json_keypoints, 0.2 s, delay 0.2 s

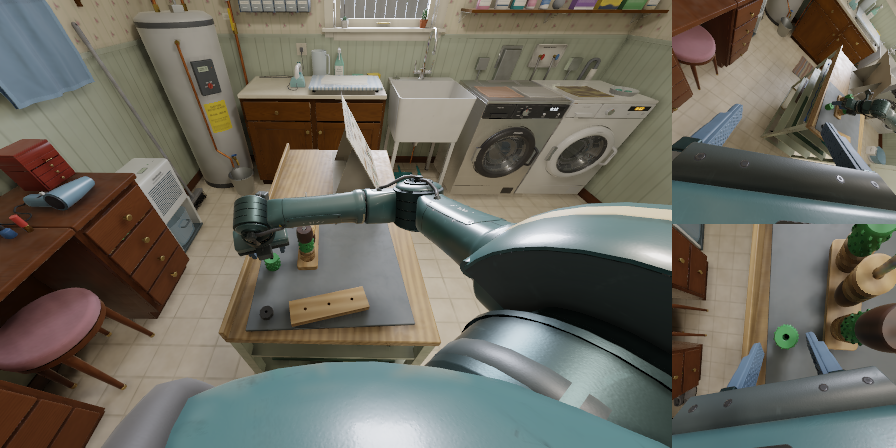R 527 -108 89, 37 -10 -92, -26 -97 0, 60. L 355 413 346, 65 -41 -64, -23 -91 35, 110. Base. Head -32 44. Camera 98 -44 572, 61 -38 -70, -54 -84 0
{"right": {"points": [481.7, -96.0, 199.8, 536.9, -69.5, 89.2, 516.3, -146.5, 89.2]}, "left": {"points": [276.8, 462.5, 423.5, 339.8, 354.4, 369.1, 369.5, 472.6, 323.8]}, "base": [0.0, 0.0, 0.000], "head": [-0.566, 0.771]}

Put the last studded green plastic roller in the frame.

{"right": {"points": [480.1, -91.6, 183.4, 538.0, -69.3, 73.2, 512.6, -144.8, 73.3]}, "left": {"points": [276.8, 462.5, 423.5, 339.8, 354.3, 369.2, 369.5, 472.5, 323.9]}, "base": [0.0, 0.1, 0.000], "head": [-0.565, 0.771]}
